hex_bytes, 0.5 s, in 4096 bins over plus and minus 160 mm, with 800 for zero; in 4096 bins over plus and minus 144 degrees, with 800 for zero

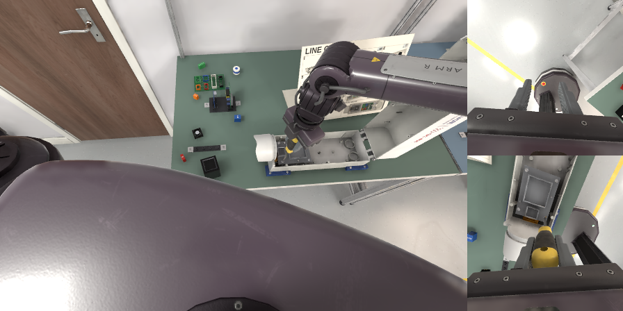R 183 551 287, 0 100 0, 45 0 -89, 31. L -485 545 176, 0 100 -1, 76 0 64, 44. Base. Head 20 66. Camera 1599, 0 91 41, 100 0 0

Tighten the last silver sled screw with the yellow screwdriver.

8117CC8027FC7FEB67FFF8008008008008008009AB800800800800800
